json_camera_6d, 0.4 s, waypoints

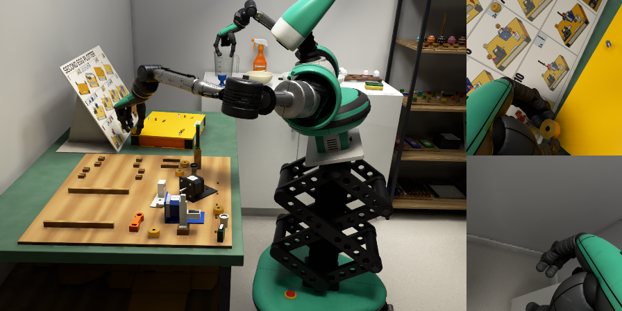R -35 -449 1946, -3 92 38, -92 -17 35, 40, tips 15 19 125, 23 74 126, 6 74 125, -10 40 66, -22 39 60. L -317 -85 1409, -3 93 37, 81 24 -53, 22, tips 16 -28 124, 25 -66 126, 6 -65 125, -10 -43 56, -22 -42 51. Base. Camera 1378, 3 -92 -38
{"right": {"position": [-0.035, -0.449, 1.946], "rotation": [-0.385, 0.343, -0.857, -0.923, -0.172, 0.345], "gripper": 0.040, "thumb": [0.015, 0.019, 0.125], "index": [0.023, 0.074, 0.126], "middle": [0.006, 0.074, 0.125], "ring": [-0.010, 0.040, 0.066], "little": [-0.022, 0.039, 0.060]}, "left": {"position": [-0.317, -0.085, 1.409], "rotation": [0.580, -0.289, 0.762, 0.814, 0.239, -0.529], "gripper": 0.022, "thumb": [0.016, -0.028, 0.124], "index": [0.025, -0.066, 0.126], "middle": [0.006, -0.065, 0.125], "ring": [-0.010, -0.043, 0.056], "little": [-0.022, -0.042, 0.051]}, "base": [0.000, 0.000, 0.000]}

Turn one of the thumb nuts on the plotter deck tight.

{"right": {"position": [-0.035, -0.449, 1.946], "rotation": [-0.385, 0.343, -0.857, -0.923, -0.173, 0.345], "gripper": 0.040, "thumb": [0.015, 0.020, 0.125], "index": [0.023, 0.074, 0.126], "middle": [0.006, 0.074, 0.125], "ring": [-0.011, 0.040, 0.066], "little": [-0.021, 0.039, 0.060]}, "left": {"position": [-0.316, -0.086, 1.409], "rotation": [-0.225, -0.380, 0.897, 0.974, -0.059, 0.219], "gripper": 0.022, "thumb": [0.016, -0.028, 0.124], "index": [0.024, -0.067, 0.126], "middle": [0.006, -0.065, 0.125], "ring": [-0.010, -0.042, 0.058], "little": [-0.022, -0.041, 0.052]}, "base": [0.000, 0.000, 0.000]}
